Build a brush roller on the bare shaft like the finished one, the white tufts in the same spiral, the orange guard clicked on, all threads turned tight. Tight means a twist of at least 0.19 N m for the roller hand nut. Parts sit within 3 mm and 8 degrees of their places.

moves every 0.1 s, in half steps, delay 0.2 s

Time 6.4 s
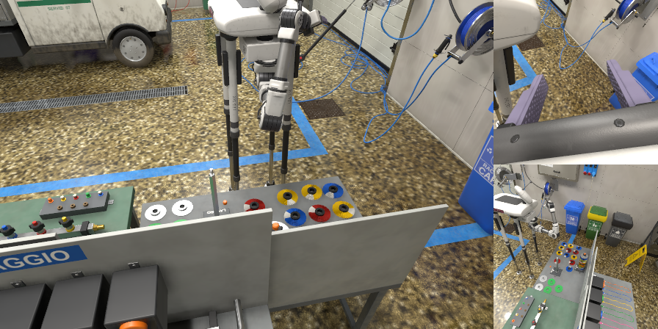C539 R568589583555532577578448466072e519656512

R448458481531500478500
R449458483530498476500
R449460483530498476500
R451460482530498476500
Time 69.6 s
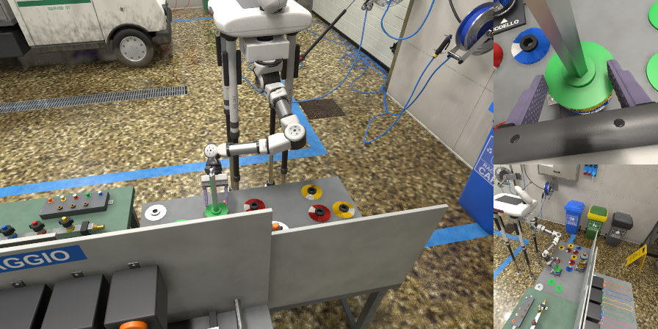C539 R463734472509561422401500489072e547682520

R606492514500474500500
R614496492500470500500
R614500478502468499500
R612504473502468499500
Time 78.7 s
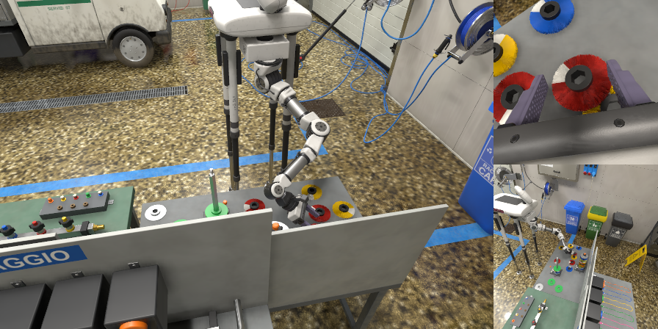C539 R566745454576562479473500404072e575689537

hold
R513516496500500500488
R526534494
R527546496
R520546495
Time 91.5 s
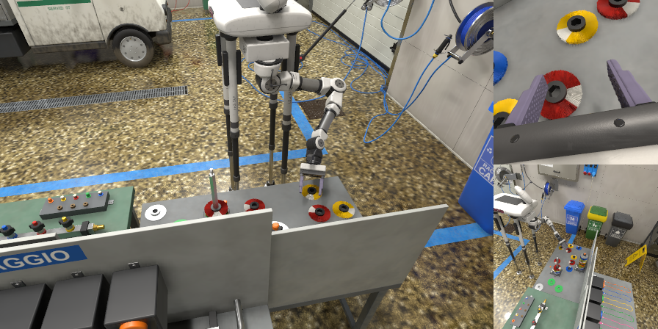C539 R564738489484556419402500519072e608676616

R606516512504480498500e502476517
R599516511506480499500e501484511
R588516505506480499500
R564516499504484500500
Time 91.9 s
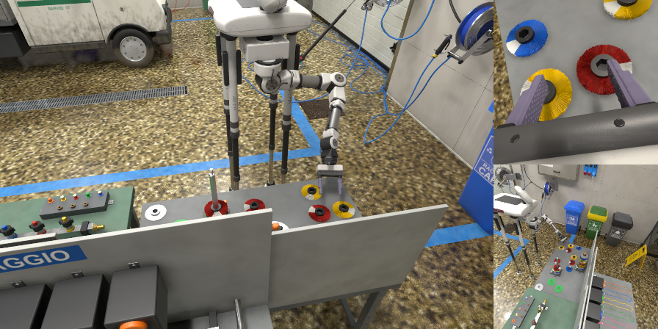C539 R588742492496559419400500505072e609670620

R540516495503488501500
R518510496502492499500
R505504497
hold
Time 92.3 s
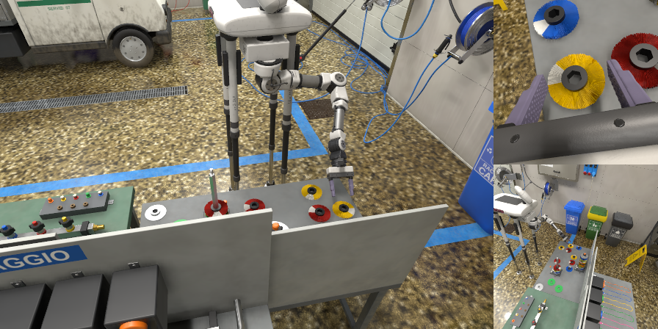C539 R603745492506561421400499493072e609670620

hold
R505520484500500500487
R510540470
R510550470
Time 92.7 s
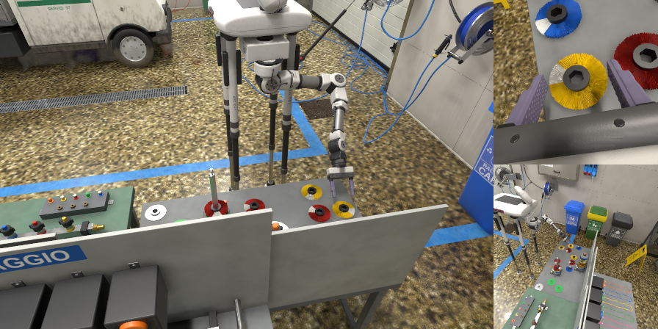C539 R603746491507562421400500492072e609671620

R507548479
R504538489
R501524497
R500510500
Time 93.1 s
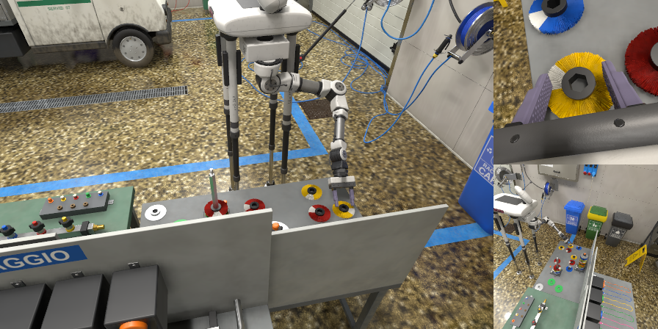C539 R605756486506562421400500492059e608678613

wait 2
R500500500500500500460
R500500500500500500460
R500500500500500500460
hold
R500500500500500500460
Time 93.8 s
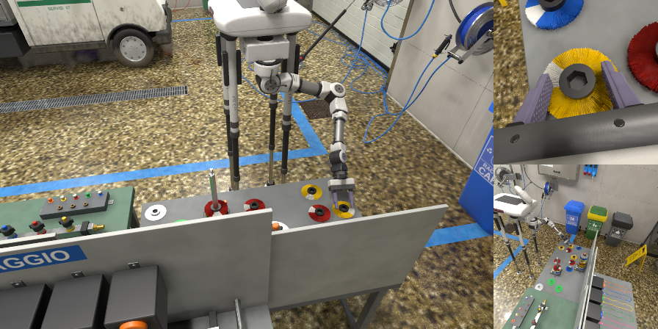C539 R605758486506562421400500492059e608680612

R500500500500500500460
R500500500500500500490
R500500500500500500490
R500500500500500500490
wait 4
R495480498
R487456497e505476506
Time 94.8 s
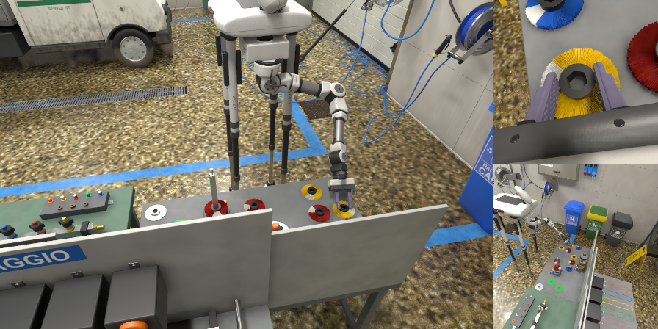C539 R605758486507562421400500492042e608680612

R473436496e506470508
R457426495e507466505
R437420491e505474502
R425420488
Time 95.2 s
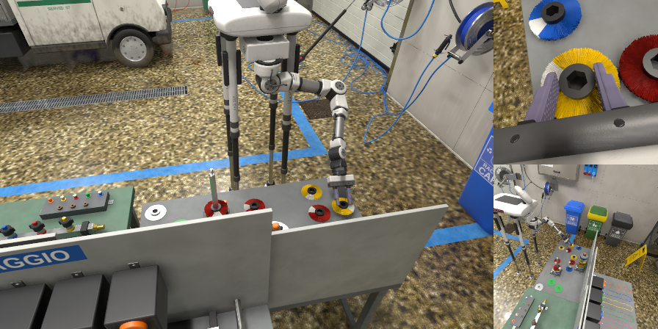C539 R602750485507562421400500492042e609676613

R418424488
R416428488
R415430487
R412432486e504494458
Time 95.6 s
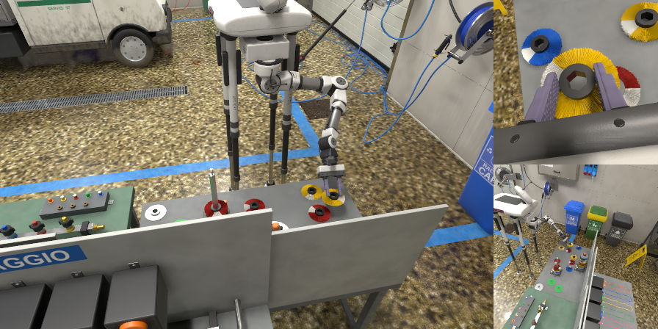C539 R587733483507562422400500492042e610671612

R411434487e502496450
R409434488e502490441
R409434488e498486429
R409438488500498500500e495484420
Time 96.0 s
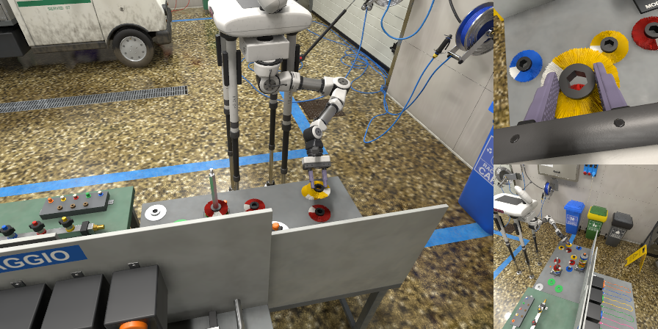C539 R568718480507562422400500492042e611669603

R408438486e492482412
R406440487e484480405
R404442488
R405442489
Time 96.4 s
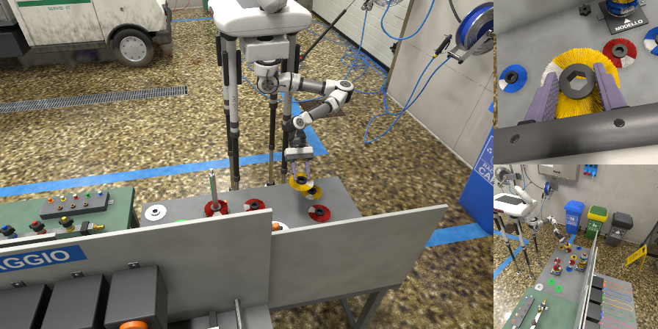C539 R548704477507561421400500491042e610666586

R404442488
R404444488
R404448488
R402450488
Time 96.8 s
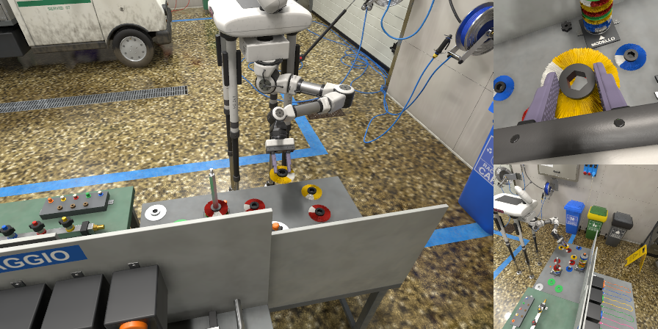C539 R530693475507561421400500491042e603660564

R398450488
R398454488
R396458489
R396464489
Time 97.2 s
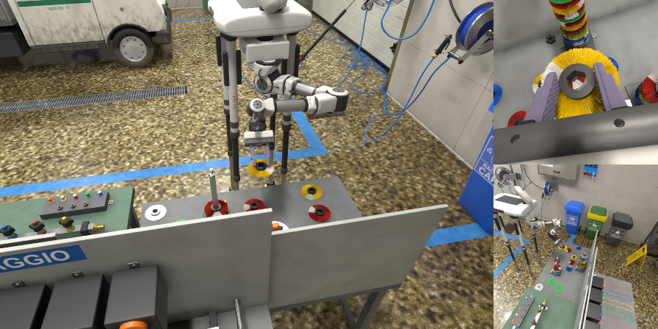C539 R506681473507562422400500491042e589652543

R394470488
R394478488
R399490490500498500500
R411500491
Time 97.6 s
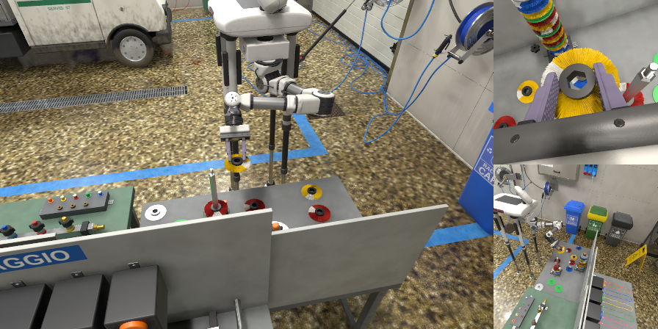C539 R483673470507562422400500491042e569646526

R432504494
R455506496
R479504497
R493502499
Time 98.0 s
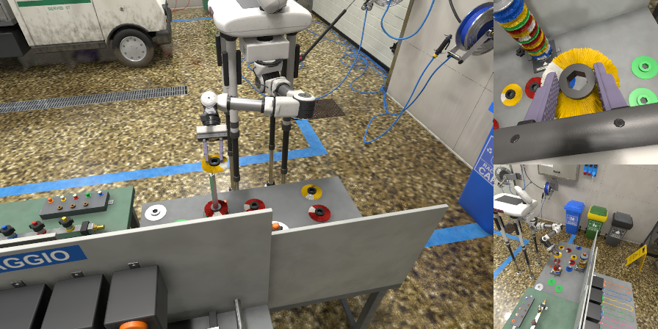C539 R465672468508562422401500489042e550645518

hold
hold
R504504494
R505510488500498500500
R504522491
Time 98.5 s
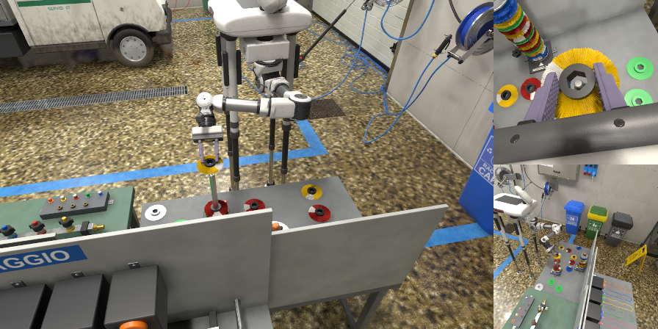C539 R461672468508562422401499490042e547645517

R501534497
R500538500e497508499
R501534502e497510499
R501528502e497510499
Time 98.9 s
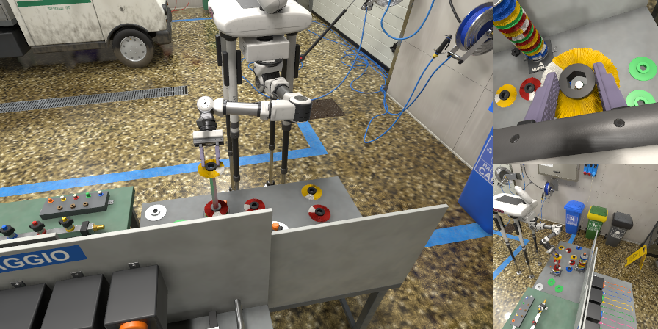C539 R462677466509562422401500489042e547647517

R500528500e497512499
R500536500e502518499
R500552500
R500572500
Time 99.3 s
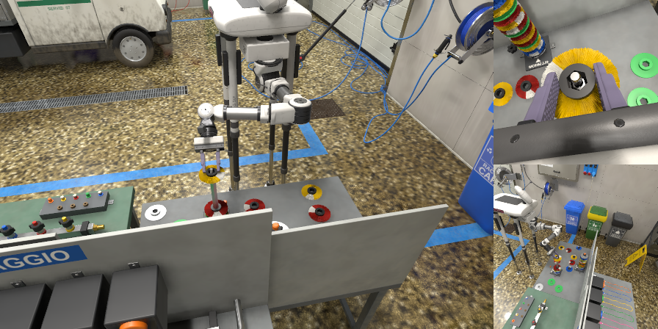C539 R462684466509561422401500489042e547649516

R500586500
R500592500
R500594500
R500594500
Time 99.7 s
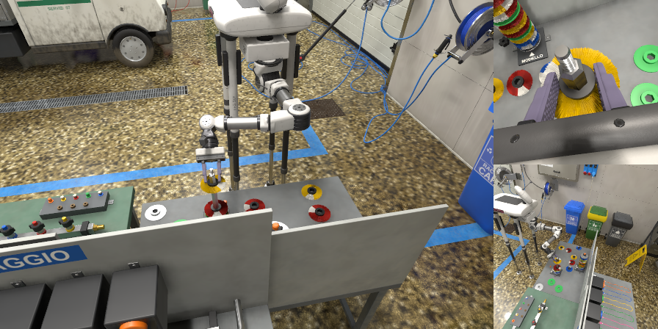C539 R462698466509561422401500489042e547657516

R500592500
R500576500
R500558500
R501536502e491512500
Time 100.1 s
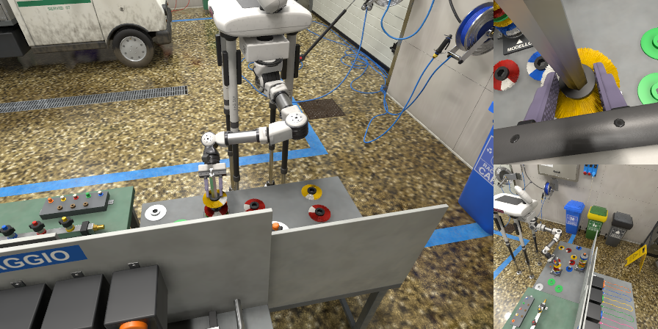C539 R462719466509561422401500489042e546668516

R500520500500500500530
R500504500
R500496500
hold
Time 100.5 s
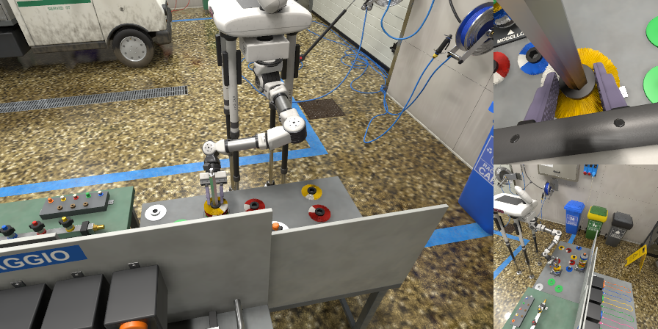C539 R462728466509561421401500489042e545671517

hold
hold
hold
hold
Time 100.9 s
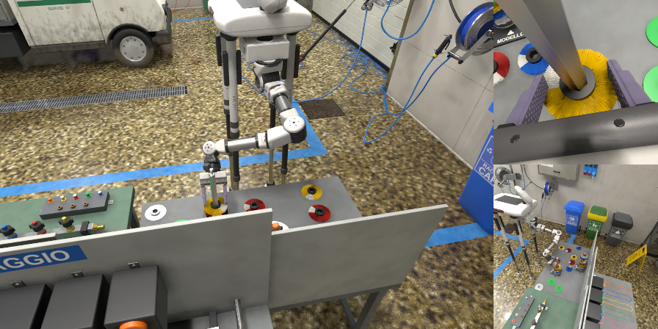C539 R462727466509561421401500489072e545671517

hold
R503492519500498500500
R508486538500496500500
R527480554500492500500
R551480557500488500500
R580488543502484499500
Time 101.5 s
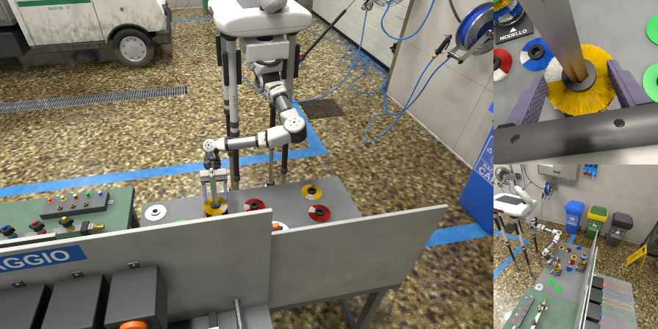C539 R462726469509561422401500488072e546671517

R599498520502478499500
R607508491500474500500
R604516470500472500500
R597524453500472500500
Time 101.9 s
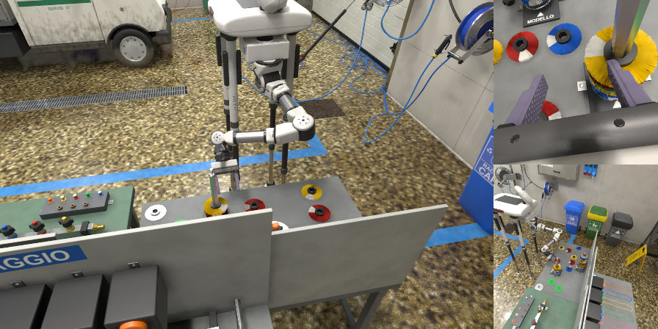C539 R475723479517562423402500478072e556671521

R589528442500474500500
R580532433499474498500
R571534428501474497500e502510504
R565538425500474500500e492508497
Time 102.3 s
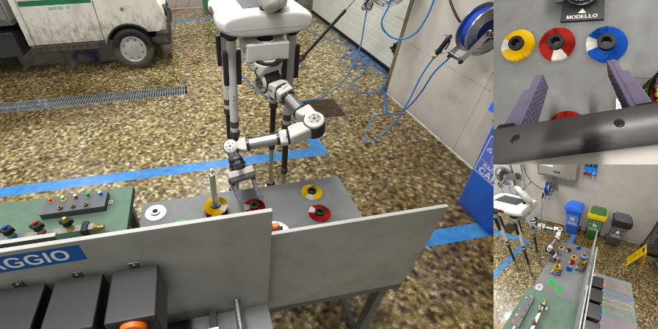C539 R499728470533562429410499457072e567672526

R561542425500474500500e484516495
R553546431500476500500
R540546442500480500500
R527540460500484500500
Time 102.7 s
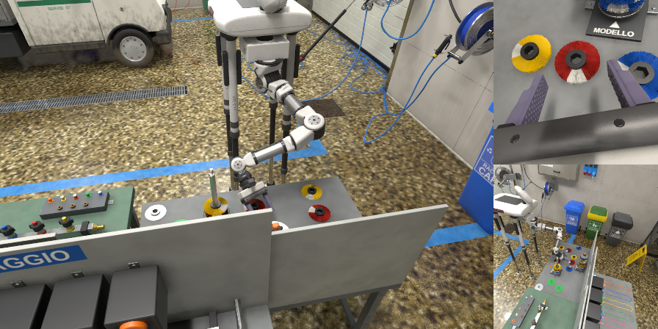C539 R514736454547562437420500440072e566675526

R514530475500490500500
R505516488498496501500
R501504497498498501500
hold
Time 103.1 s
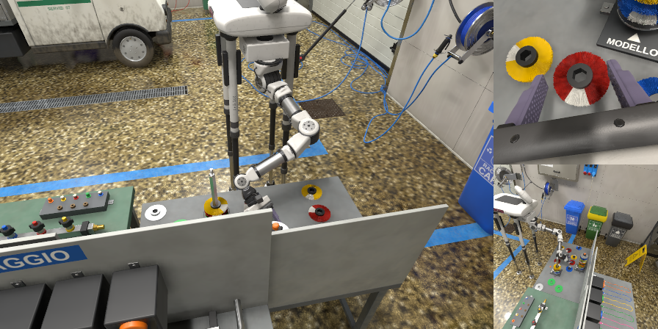C539 R521744444555562444428501430072e561680525

hold
hold
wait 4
R512520487500500500488
R524542477
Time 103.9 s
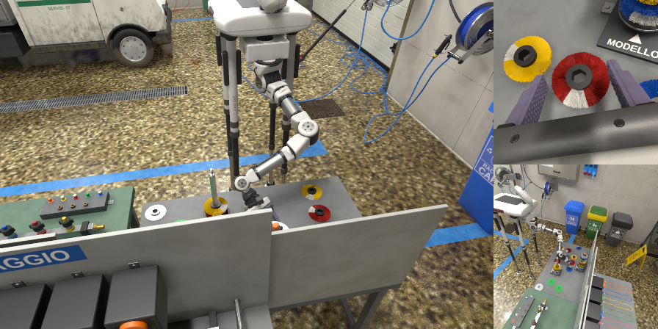C539 R521745444555562444429500430072e561680525

R525554479
R517550485
R508536494
R502522499
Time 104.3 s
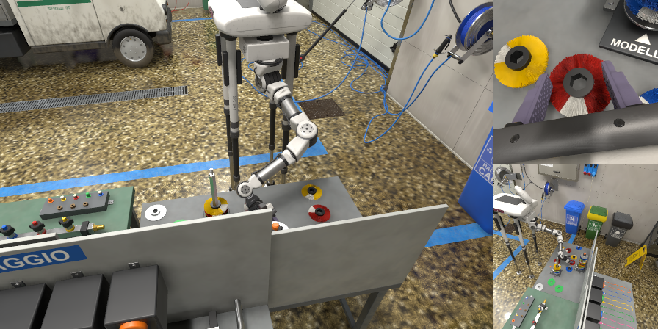C539 R524751441555562444429500430061e559684526

R500510500
R500504500
hold
R500500500500500500460
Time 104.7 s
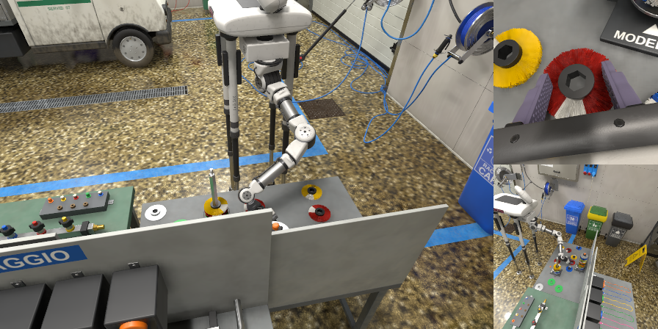C539 R526758440555562444429500430060e558687526

R500500500500500500460
R500500500500500500460
hold
R500500500500500500460
R500500500500500500460
R500500500500500500490
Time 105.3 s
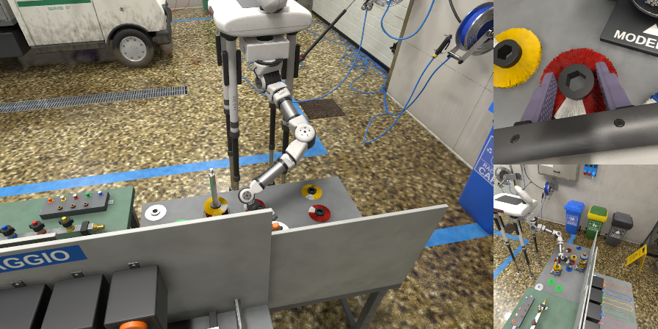C539 R526758440555562444429500430043e558687526

R500500500500500500490
R500500500500500500490
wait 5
R498480501500506500500
R494458501500514500500
R488434504500522500500e540452504
R479420508500528500500e546442506
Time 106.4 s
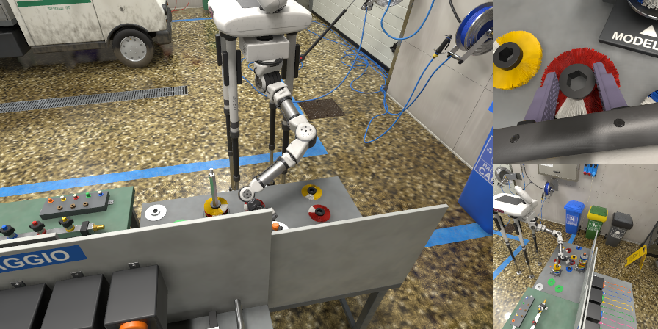C539 R526757440554562443428500431043e559686526

R472408512500530500500e545438509
R466404513500532500500
R461402515500534500500
R458404519500534500500
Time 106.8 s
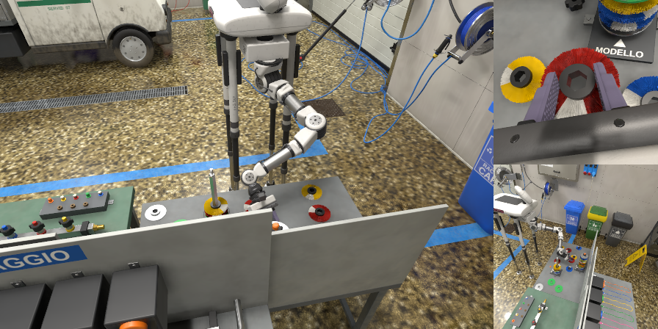C539 R520737442540561432414500449043e568675528

R455404518500534500500
R454404519500534500500
R452406520500536500500
R451406522500536500500e521436519
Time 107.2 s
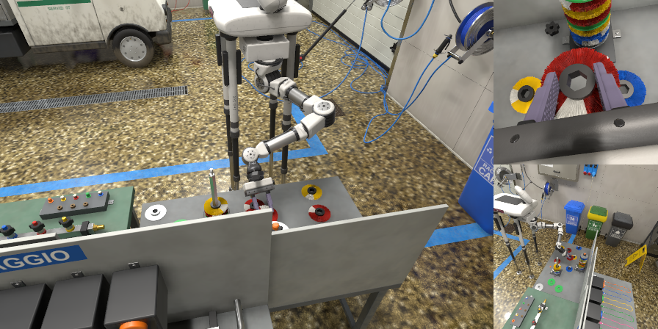C539 R511716446522561424404500472043e576661531

R449408523500534500500e515438517
R445410525500534500500e513442518
R441412525500536500500
R439414526500536500500
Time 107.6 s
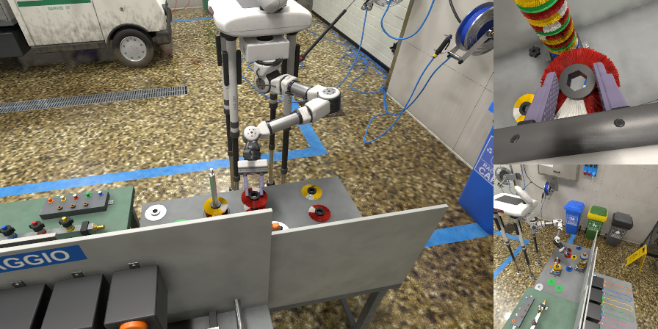C539 R500696451502561421400500498043e580648535

R435420530501536502500
R429428533501536502500
R420440536500536500500
R411454538500536500500
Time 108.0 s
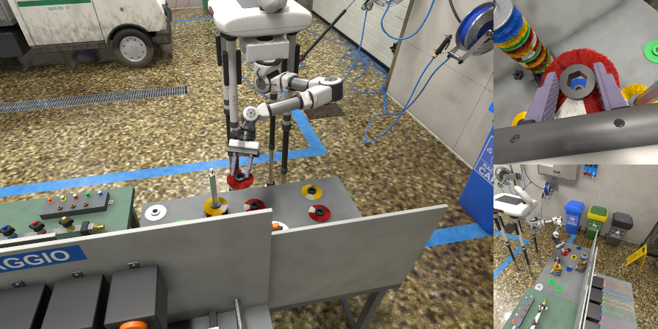C539 R486678457480562424403500525043e581638538

R413478537498528501500
R421500535498520501500e470498475
R440510528500512500500e473500478
R462512517500506500500e480504483
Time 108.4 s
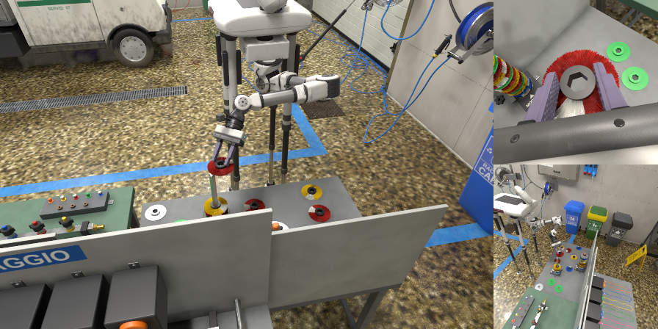C539 R468671465464561430411500546042e577633535

R481510507e488504490
hold
hold
hold
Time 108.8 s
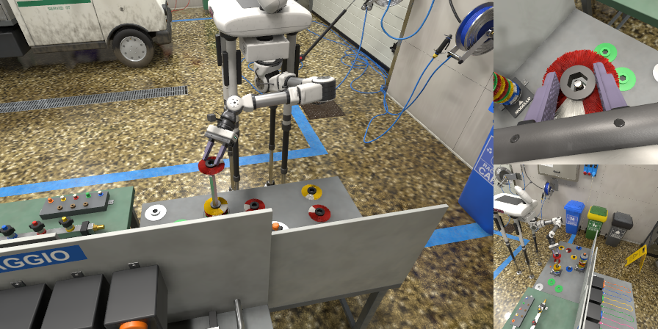C539 R461673468461561431413500550042e572633531

hold
hold
R502498499
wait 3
R499504494500492500500
R498508487500486500500
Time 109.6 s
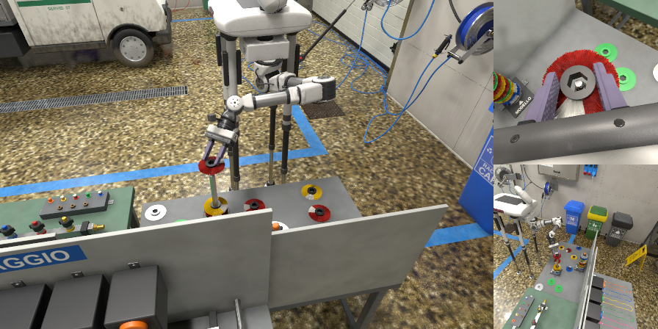C539 R461673468461561431413500550042e572633532

R497518490500488500500
R498528496
R500532500
R500532500
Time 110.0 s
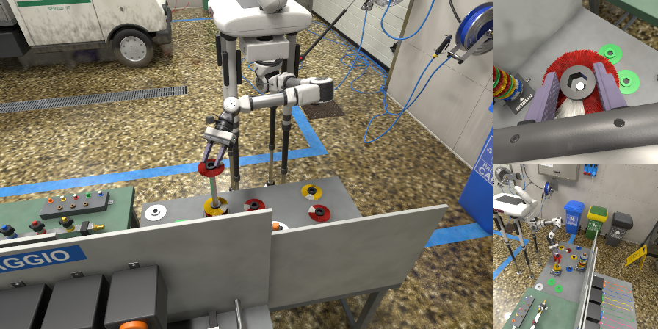C539 R461674466465561429410500544042e569634529

R501528502
R501528502
R500540500
R500562500
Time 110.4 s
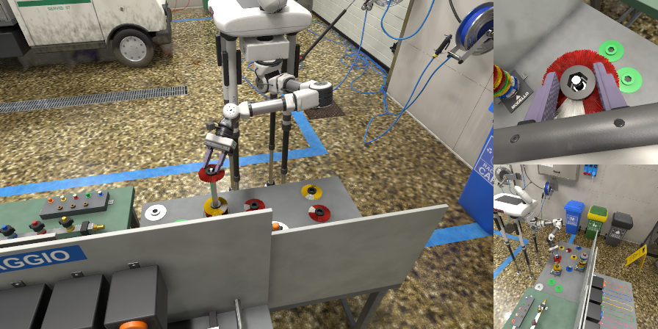C539 R461681466466561429410500543042e569638528

R500584500
R500602500
R500608500
R500606500
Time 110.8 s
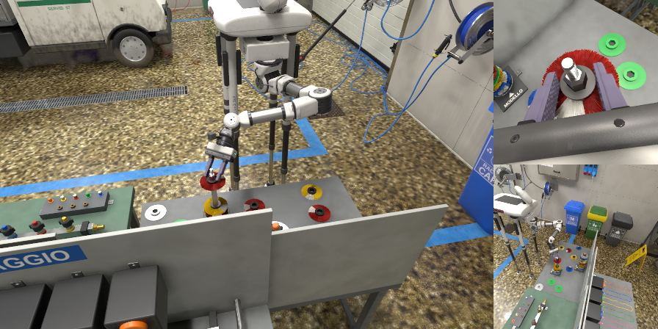C539 R461691466466561429410500543042e569646527

R500590500
R501568502
R501542502
R500522500500500500530
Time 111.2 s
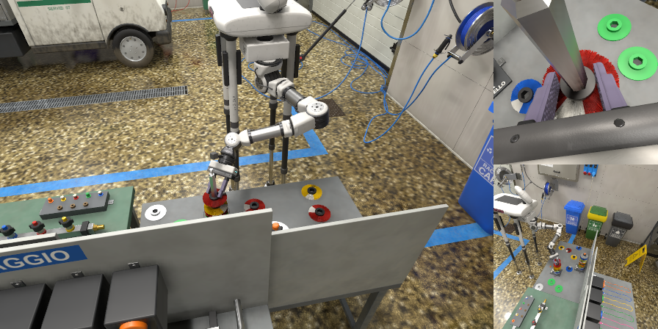C539 R461716466466561429410500543042e568661525

R500506500
R500498500
hold
hold
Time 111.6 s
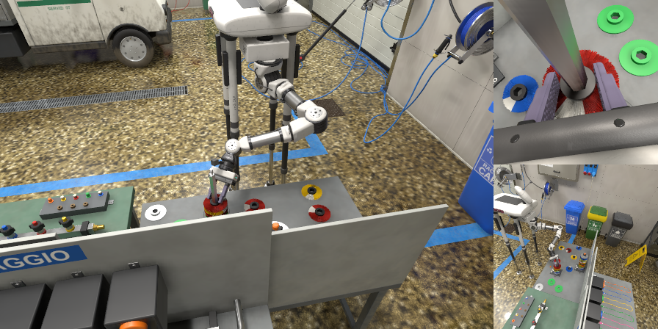C539 R461722466466561429410500543042e568665526

hold
hold
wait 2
R505494520
R509488540
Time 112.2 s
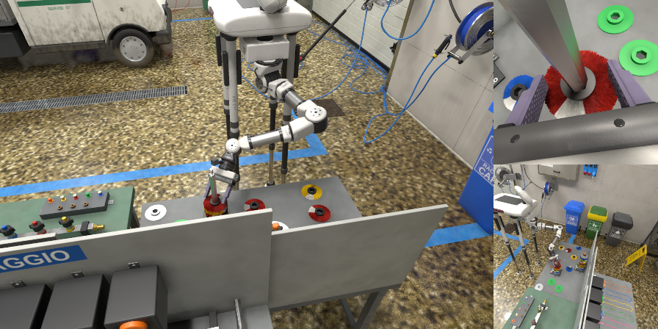C539 R461722466466561429410500543072e568665526

R497480557500498500500
R475478566500496500500
R441484556502494499500
R413494532502494499500
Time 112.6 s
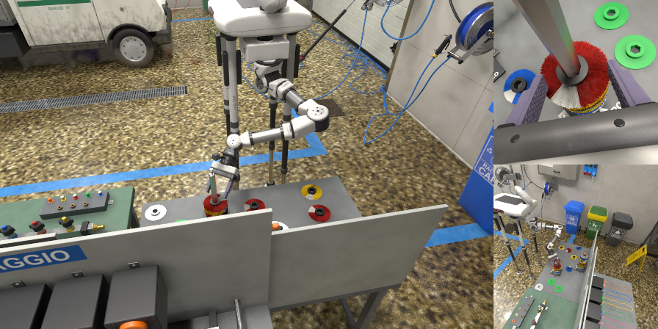C539 R462720474466561429410500543072e570664527

R400504501500494500500
R401510476500492500500
R409518456500492500500
R417524441500494500500
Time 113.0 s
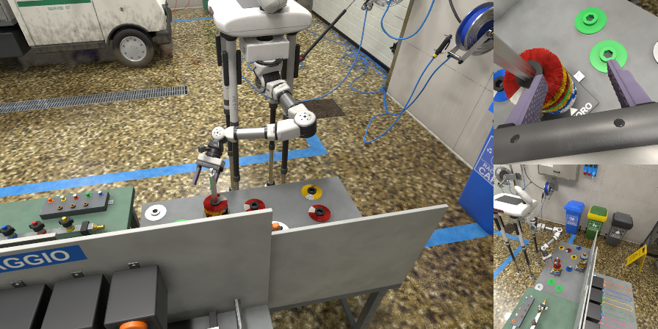C539 R445718481469562428408500539072e553667519

R427532429500496500500
R436536422498494501500
R448540414498494501500
R456544412500496500500
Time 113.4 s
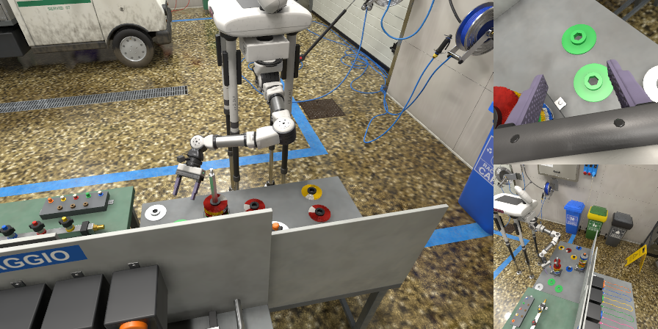C539 R427723469473562426406500534072e532671514

R466550410500496500500
R474554412499494503500e439518508
R484556419e445520510
R490554431500496500500
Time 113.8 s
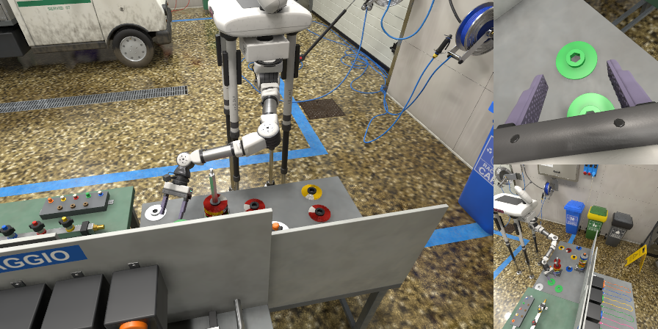C539 R416732451477562425405500530072e517676515

R496548453
R499534471
R502520486498500501500
hold
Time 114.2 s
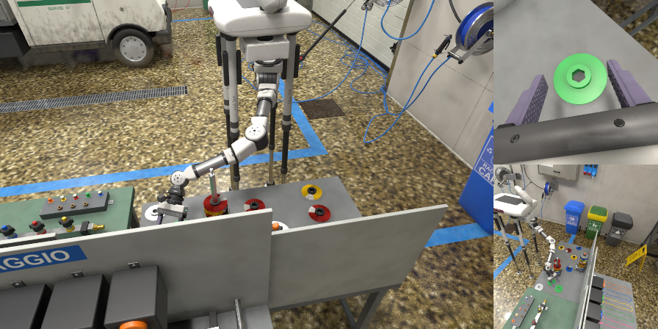C539 R413744437479562425404500527072e505681517

hold
hold
R498518483500500500488
R494540470
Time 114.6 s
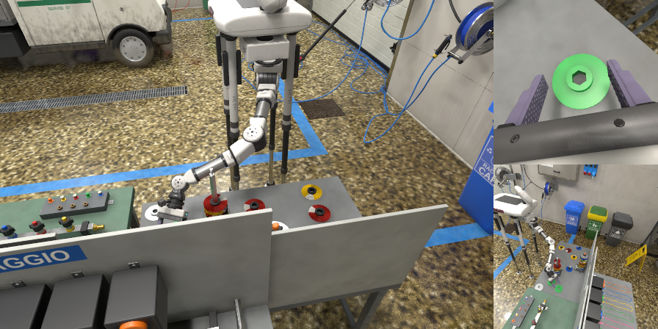C539 R413746435479562424404500527072e504682518

R493552472
R496550482
R499536489
R500522496
